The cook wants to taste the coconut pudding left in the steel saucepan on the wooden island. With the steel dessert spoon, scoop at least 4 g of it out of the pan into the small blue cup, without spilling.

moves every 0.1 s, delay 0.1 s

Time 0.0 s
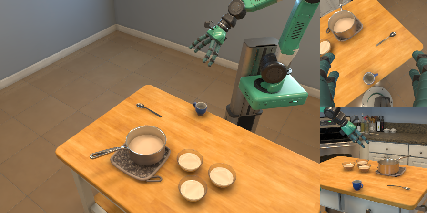C540 R545661541440576475468505595126t518426647i518574647m482574647r482426647e653586545

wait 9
R499500500t500501500i500499500m500499500r500501500
R496501500502497501500t500512500i500488500m500488500r500512500
R492502499505493502500
R485505498508488503500t500511499i500489499m500489499r500511499
R478508497511483504500t500507499i500490499m500490499r500510499
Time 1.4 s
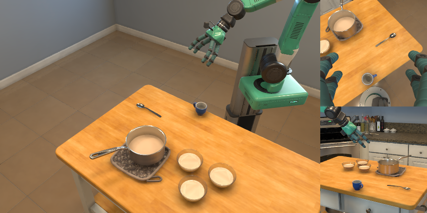C540 R543661541440576475462501592110t518437647i518563647m482563647r482437647e649586545

R470512496516477506500t500506500i500489500m500489500r500511500
R465516495519473508500t500505500i500488500m500488500r500512500
R462522494522470509500t500506500i500488499m500488499r500512499
R461526494523468509500t500507500i500488495m500488495r500512495
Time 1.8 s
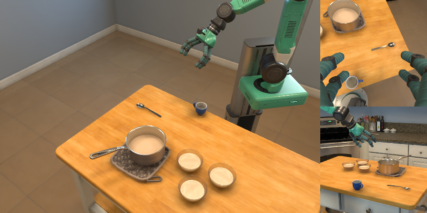C540 R531667539442577473435477573090t518444647i518550647m482550647r482450647e632585548

R461529493524467507500t500508500i500488490m500488490r500512490
R463532493524468505500t500508500i500487485m500487485r500513485
R465534492523469502500t500509496i500489488m500489488r500511488
R467535491521470499500t500509492i500489493m500489493r500511493
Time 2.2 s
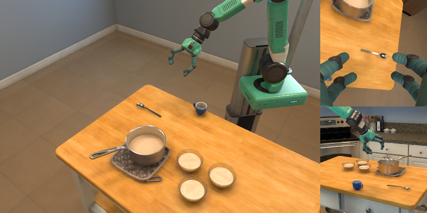C540 R516679536448581474415454526064t518454646i518534635m482534635r482466635e610589549

R470536491520470495500t500510489i500490498m500490498r500510498
R471538491519470492500t500512488i500495500m500495500r500505500
R471542492519470489500t500511491i500495500m500495500r500505500
R472545494519469487500t500509495i500497500m500497500r500503500
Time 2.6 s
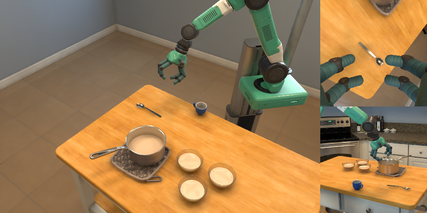C540 R504695533465591479411461475040t518468634i518524631m482524631r482476631e587599546

R475548496518469486500t500506498
R478551497516471486500t500505500
R483552497513475488500t500505500
R487551498509480490500t500506499i500495498m500495498r500505498
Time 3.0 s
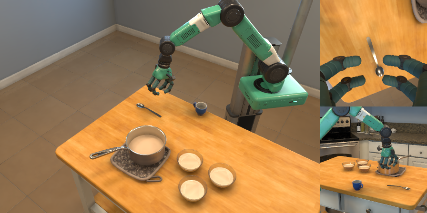C540 R495715532490599493426488434029t518476631i518521631m482521631r482479631e564618541

R493544498506486493500t500502500i500499500m500499500r500501500
R496536499503492496500t500503498i500493497m500493497r500507497
R499525499t500499501i500502501m500502501r500498501
R500517500
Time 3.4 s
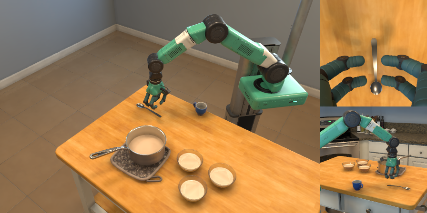C540 R492732531500600500438500421021t518480630i518518629m482518629r482482629e556630538

R501508500500500501500
hold
R500500500
hold
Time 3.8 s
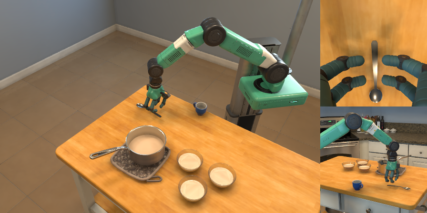C540 R492735531500600500439500421026t518479631i518521631m482521631r482479631e555630538

hold
hold
R499505499t500502500i500499500m500499500r500501500
R499510498t500504498i500496498m500496498r500504498
R499515498t500501500i500499500m500499500r500501500
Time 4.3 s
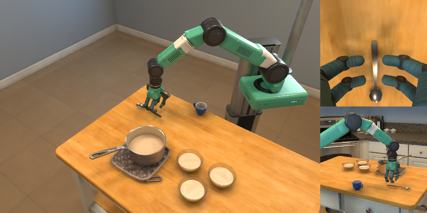C540 R492736531500600500438500421025t518480631i518520631m482520631r482480631e554632538

R499517498t500503498i500495498m500495498r500505498
R500516499t500499501i500500501m500500501r500500501
R500513500
R500510500i500502501m500502501r500498501
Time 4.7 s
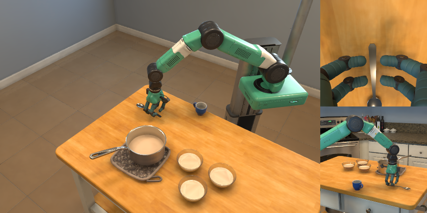C540 R492742530500600500438500421019t518482630i518517630m482517630r482483630e552635537

R500508500
hold
hold
hold
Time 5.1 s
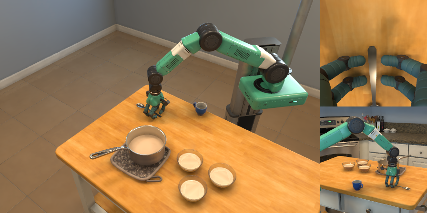C540 R492745530500600500438500421022t518481631i518519630m482519630r482481630e552636537

R500502500
R500503500
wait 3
R500502500t500506500i500495500m500495500r500505500
R500501500
hold
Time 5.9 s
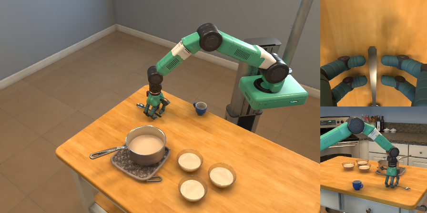C540 R492745530500600500438500421018t518484630i518517630m482517630r482483630e552637537

Rt500503500i500495500m500495500r500505500
Ri500495500m500495500r500504500
Rt500502500r500504500
Rt500498500i500501500m500495500r500504500
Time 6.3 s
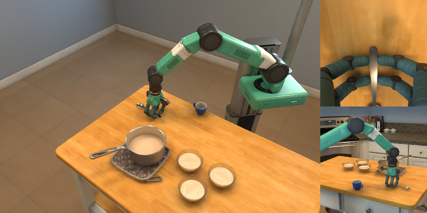C540 R492745530500600500438500421008t518488630i518512630m482512630r482488630e552637537

Rt500501499i500496498m500496498r500504498
Rt500507496i500488493m500488493r500512493
Rt500513492i500480487m500481487r500519487
Rt500513492i500480487m500480486r500520486
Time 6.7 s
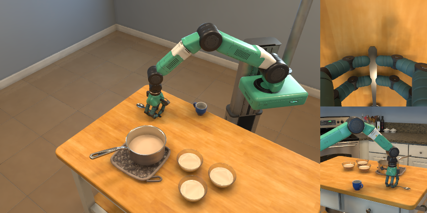C540 R492745530500600500438500421007t518488629i518511630m482510630r482489630e552637537

Rm500481487
Rt500511492i500481487m500483489r500517489
Rt500509494i500485490m500488495r500512495
Rt500507495i500488492m500492497r500508497
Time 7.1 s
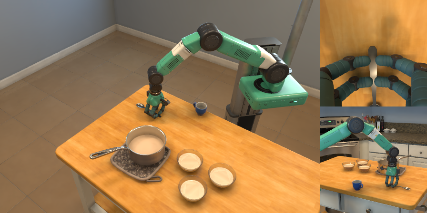C540 R492745530499600500438499421006t518488630i518511630m482508628r482491628e552636537

R500501500t500504497i500492495m500496500r500504500
R500499500t500502498i500496497m500500502r500500502
R500494500
R500488500
R500482497499500498500i500495496m500501501
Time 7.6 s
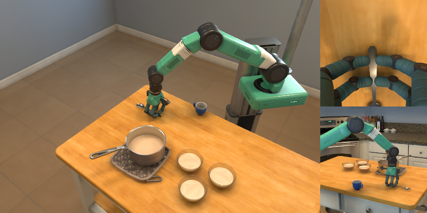C540 R492743530499600500438500421007t518488630i518511630m482508629r482490629e553635537

R499476492498501498500r500501500
R499471484497503497500i500496497
R499468476496506496500i500496498m500498498
R499466468495507494500
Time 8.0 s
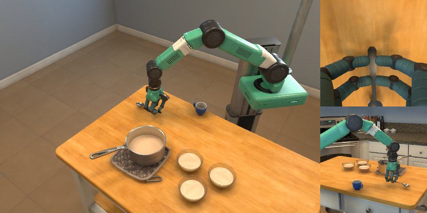C540 R492733526502600497436499423007t518488630i518510629m482509630r482490630e555632536

R498465463494508493500
R497464460493509493500
R497465458492510493500
R497467457492510493500
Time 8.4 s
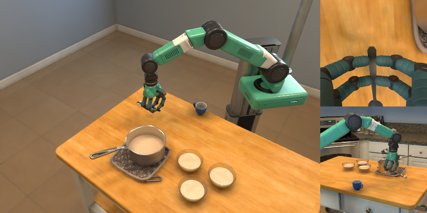C540 R491719511510599488427499431007t518487630i518510629m482509629r482490630e555633531

R497467456491511493500
R497469456490511494500
R496471455489511494500
R496473454489512494500
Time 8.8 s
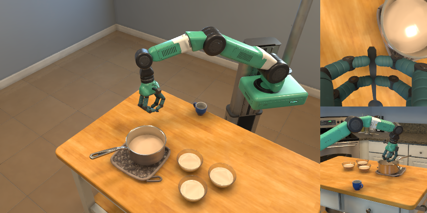C540 R490706492516595474418498443007t518487630i518510629m482509629r482490630e552639526

R495475453488512495500
R496477453487513496500
R497479452486513496500
R496482452486513496500
